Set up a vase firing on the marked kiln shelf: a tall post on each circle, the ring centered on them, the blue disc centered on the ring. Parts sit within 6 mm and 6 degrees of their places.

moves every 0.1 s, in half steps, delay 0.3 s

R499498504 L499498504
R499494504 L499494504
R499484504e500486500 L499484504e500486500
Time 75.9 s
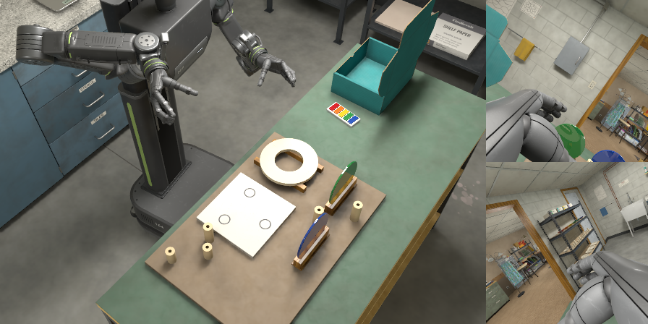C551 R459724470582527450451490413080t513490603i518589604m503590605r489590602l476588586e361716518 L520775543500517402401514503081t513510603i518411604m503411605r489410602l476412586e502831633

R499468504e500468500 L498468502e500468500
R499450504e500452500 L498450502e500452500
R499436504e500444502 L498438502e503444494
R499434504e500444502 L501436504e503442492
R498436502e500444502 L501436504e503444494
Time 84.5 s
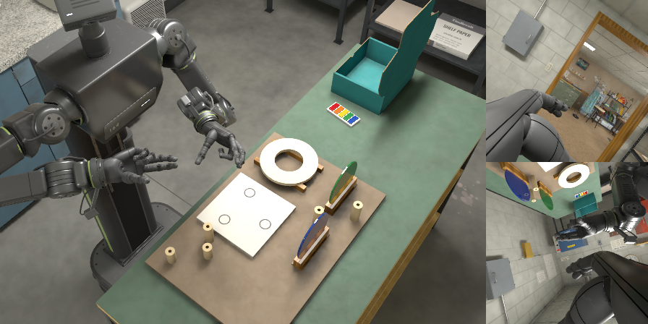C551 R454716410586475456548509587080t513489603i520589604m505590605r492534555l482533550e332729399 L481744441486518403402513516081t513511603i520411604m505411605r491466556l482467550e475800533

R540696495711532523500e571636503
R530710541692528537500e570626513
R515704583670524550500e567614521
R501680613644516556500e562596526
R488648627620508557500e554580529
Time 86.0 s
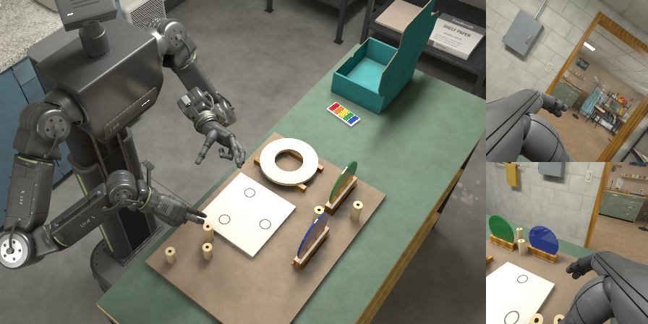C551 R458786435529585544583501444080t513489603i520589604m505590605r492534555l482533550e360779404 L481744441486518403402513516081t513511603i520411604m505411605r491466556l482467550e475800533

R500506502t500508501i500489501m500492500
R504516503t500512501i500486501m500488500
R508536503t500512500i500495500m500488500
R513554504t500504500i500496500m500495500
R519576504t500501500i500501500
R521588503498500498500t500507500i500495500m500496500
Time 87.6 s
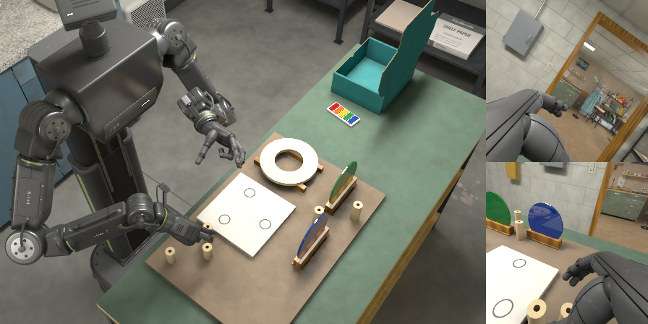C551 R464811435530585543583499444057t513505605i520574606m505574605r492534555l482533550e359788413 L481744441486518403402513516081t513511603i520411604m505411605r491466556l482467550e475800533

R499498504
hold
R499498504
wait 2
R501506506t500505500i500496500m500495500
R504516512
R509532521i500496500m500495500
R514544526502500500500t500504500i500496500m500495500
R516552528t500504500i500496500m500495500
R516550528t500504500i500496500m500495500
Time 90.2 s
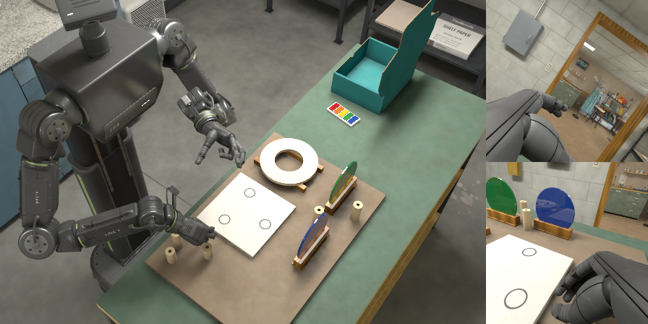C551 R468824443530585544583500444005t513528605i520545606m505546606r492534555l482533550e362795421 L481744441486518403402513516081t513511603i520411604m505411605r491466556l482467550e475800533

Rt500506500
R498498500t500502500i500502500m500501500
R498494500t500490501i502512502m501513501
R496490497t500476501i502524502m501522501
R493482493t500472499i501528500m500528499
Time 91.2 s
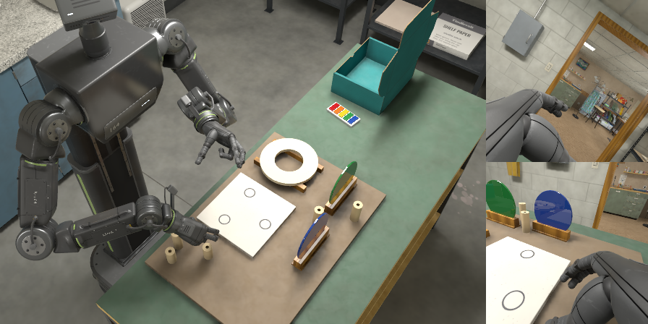C551 R467821441530585544583500444054t513506604i521572606m506573605r492534555l482533550e361793419 L481744441486518403402513517081t513511603i520411604m505411605r491466556l482467550e475800533

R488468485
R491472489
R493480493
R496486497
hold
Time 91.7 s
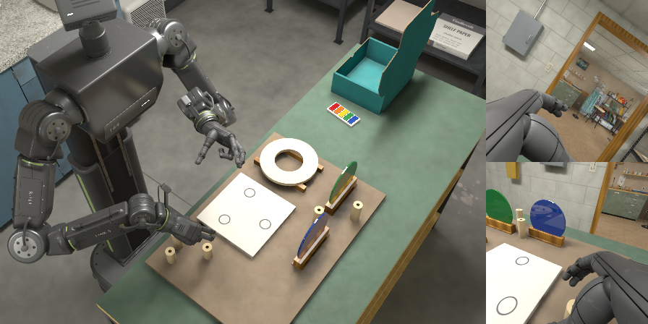C551 R464813437530585544583500444057t512505604i520574605m506574605r492534555l482533550e359789415 L481744441486518403402513517081t513511603i520411604m505411605r491466556l482467550e475800533

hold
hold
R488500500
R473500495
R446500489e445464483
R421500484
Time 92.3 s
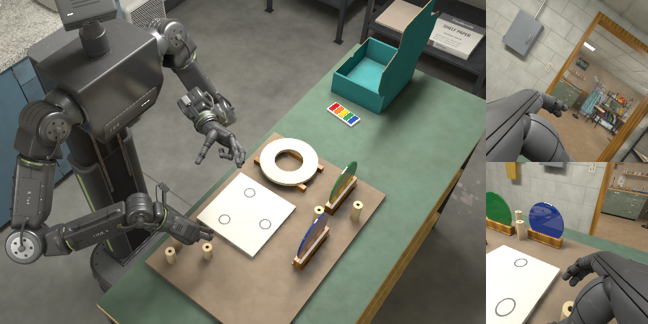C551 R464812436530585544583500444057t512505604i520574605m506574605r492534555l482533550e358788414 L481744441486518403402513516081t513511603i520411604m505411605r491466556l482467550e475800533

R407500482498500502500
R405500482
R422500486
R444500491
R471498498
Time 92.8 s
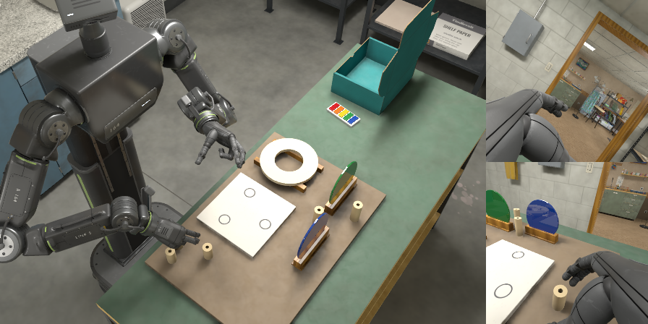C551 R450812433530585544583500444057t512505604i520574605m506574605r492534555l482533550e342777410 L480744441486518403402513517081t513511603i520411604m505411605r491466556l482467550e475800533

hold
hold
hold
hold
R501506506t500506500i500496500m500495500
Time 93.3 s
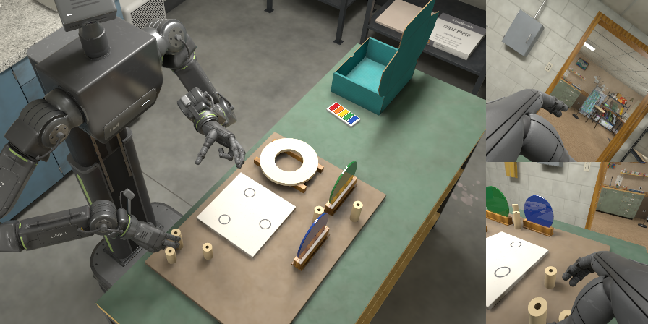C551 R441812431529585544583500444057t512505604i520574605m506574605r492534555l482533550e335769409 L481744441486518403402513516081t513511603i520411604m505411605r491466556l482467550e475800533

R506516511
R511530519t500506500i500496500m500495500
R516542526t500505500i500495500m500495500
R516548530500500498500t500504500i500495500m500495500
R516550530t500504500i500495500m500495500
R513540524t500504500i500495500m500495500
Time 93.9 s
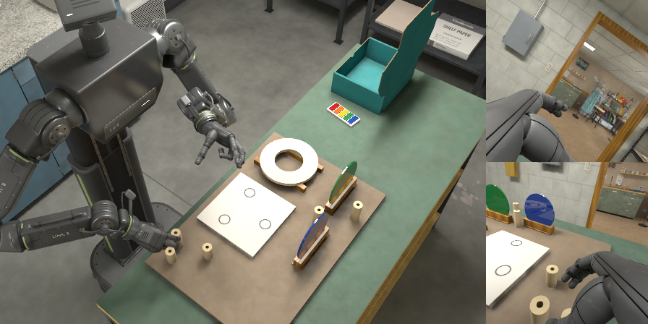C551 R442815432529585544583500444046t513510604i520570605m506569605r492534555l482533550e336774411 L480744441486518403402513516081t513511603i520411604m505411605r491466556l482467550e475800533

R511528519500500500500t500504500i500495500m500495500
R506514511i500495500m500495500
R503506506t500503500i500494500m500495500
Rt500503500i500494500m500495500
Rt500504500i500494500m500495500
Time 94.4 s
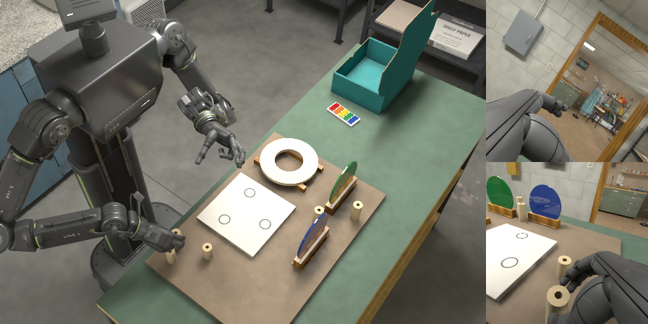C551 R445824437530585544583500444032t513516604i520562605m506561605r492534555l482533550e339782417 L480744441486518403402513516081t513511603i520411604m505411605r491466556l482467550e475800533

Rt500504500i500494500m500495500
Rt500499500i500494500m500495500
Rt500503499i499498499m500499499
R500498502t501509498i499497498m500498498r500500498l501500499
R500492502t501515497i499496498m499497498l501500498
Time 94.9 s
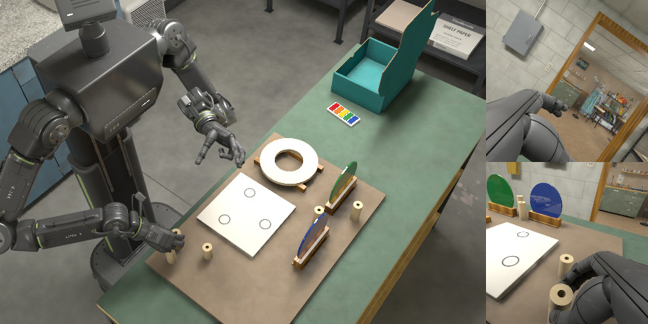C551 R445825438530585544583500444022t513519605i520554606m506555606r492534555l482533550e339782417 L481744441486518403402513516081t513511603i520411604m505411605r491466556l482467550e475800533

R503482504t501513497r500500497
R511472511i499494498m500495498l501500498
R527464519i499493498r500500498l501500498
R553464533500502500500r500500498
R577466546500504500500r500500498l500500498
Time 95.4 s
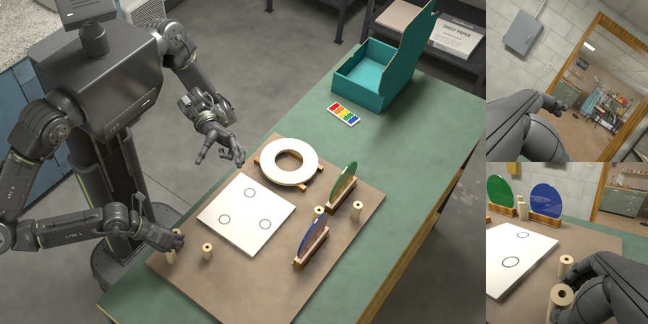C551 R446823438530585544583500444020t512521604i520554605m505554605r492533553l482533548e340782417 L481744441486518403402513516081t513511603i520411604m505411605r491466556l482467550e475800533

R596472558500506500500
R607476565500506500500r500500498l500500498
R610482566500506500500e630560552
R603488561500506498500e620544551
R581498550e593528544
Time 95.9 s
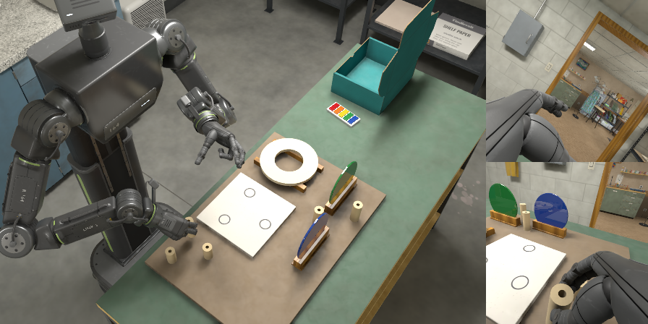C551 R460817446531585543581500442020t512521604i520554605m506554605r492533550l482533545e358795423 L481744441486518403402513516081t513511603i520411604m505411605r491466556l482467550e475800533

R560508539500504498500t502511498r500501499l500501499e565520536
R533514524
R516516512500502500500
hold
Rm499495499r499501499l500501499
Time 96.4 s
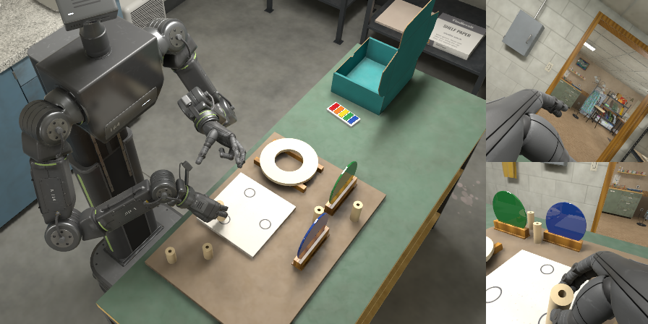C551 R479816457532585542579500439020t513521604i520554605m506554605r492534549l482533544e376802432 L481744441486518403402513516081t513511603i520411604m505411605r491466556l482467550e475800533

R498500500
hold
hold
Rr500501500
hold
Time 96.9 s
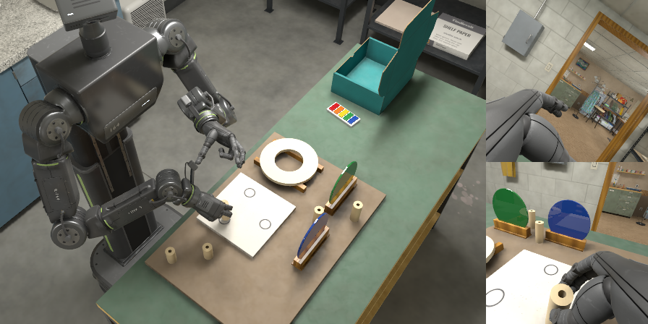C551 R480818457532585542579500439020t513521604i520554605m505554605r491535547l482535543e377802433 L481744441486518403402513516081t513511603i520411604m505411605r491466556l482467550e475800533

hold
R498500500
hold
hold
R498498500
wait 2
R498500502496500501500
R498504502494500501500
R498510502492500501500
R498514502492500501500
R496514503t500512497
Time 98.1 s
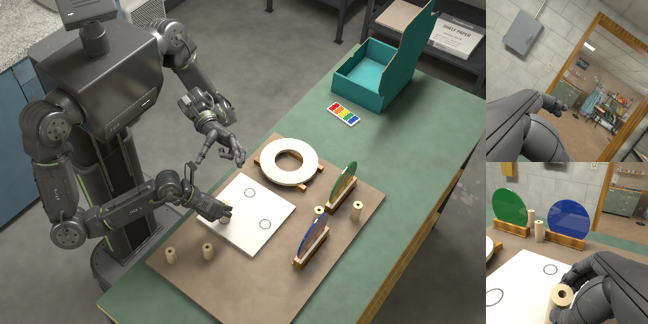C551 R480818457532585541579500439020t513521604i520554605m505554605r491536547l482535543e377802433 L481744441486518403402513516081t513511603i520411604m505411605r491466556l482467550e475800533

R498510502496500501500
R498506502
hold
hold
R498502500t501509498i499495499m500497499 L506506503504500499500t500497501i500505501m500503500
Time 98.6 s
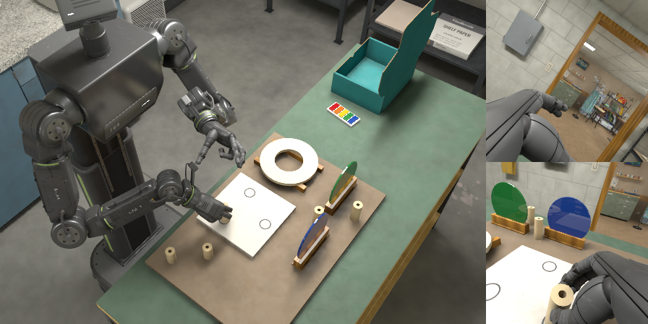C551 R480821457532587538579498439020t512521604i520554605m505554605r491536547l482535543e376803434 L481744441486518403402513516081t513511603i520411604m505411605r491466556l482467550e475800533

R498504500t500503500i500498500m500499500 L517514506508500499500t500492501i500511501m500508500
Rt500499500i500501500m500501500 L534530512518498500500t500488501i500514501m500512500
Rt499498500m500501500 L550546516526498499500t500488500i500505500m500512500
Rt500498500i500502500m500502500 L569562519534496498500t500496500i500504500m500505500
R498498502t500498500i500502500m500503500 L580572522540496497500t500499500i500499500e549472554
